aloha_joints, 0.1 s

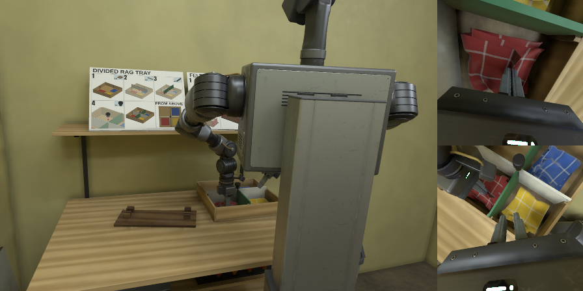R joints 68 17 -92 91 -51 -24 90, 535 4 144, 24 42 -88, 87 -50 0, 16. L joints 71 16 -112 70 -56 -5 70, 520 157 28, -5 -7 -100, -97 -25 6, 2. Torso joints 868. Base. Camera -735 283 614, 97 -6 -22, -5 -100 4
[1.233, 0.276, -1.962, 1.230, -0.983, -0.079, 1.227, 0.02, 1.183, 0.300, -1.601, 1.589, -0.888, -0.426, 1.576, 0.15, 0.868, 0.000, 0.000, 0.000]

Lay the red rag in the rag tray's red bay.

[1.230, 0.281, -1.954, 1.270, -0.991, -0.105, 1.254, 0.00, 1.183, 0.300, -1.601, 1.589, -0.888, -0.426, 1.576, 0.15, 0.867, 0.000, 0.000, -0.001]
